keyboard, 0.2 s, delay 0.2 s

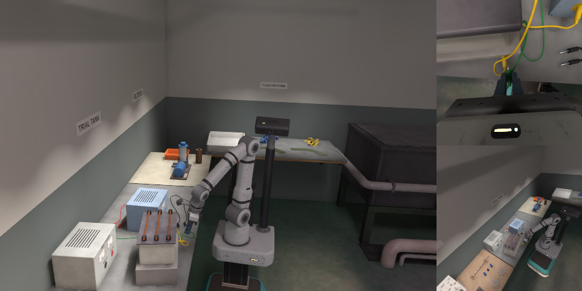R -119 945 1456, -26 97 -2, -10 -1 100, 11. Base. Camera 1048, 1 31 95, 100 -4 0

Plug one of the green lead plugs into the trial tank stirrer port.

> d1 f3 s3 x11
